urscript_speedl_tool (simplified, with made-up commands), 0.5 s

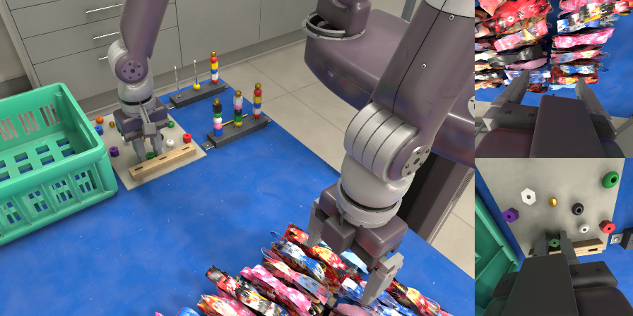R -190 547 600, 1 100 0, 82 -1 57, 26. L 147 459 279, 0 100 0, -56 0 83, 94. Base. Camera 566, 0 68 73, 100 0 0

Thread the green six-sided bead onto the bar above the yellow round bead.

right: speedl(in_tool([0.001, 0.001, 0.001, 0.00, 0.00, 0.00]), a=5)
right: rq_move(254)
left: speedl(in_tool([0.000, 0.000, 0.000, 0.00, 0.00, 0.00]), a=5)
left: rq_move(0)
set_base([0.000, 0.000, 0.000])
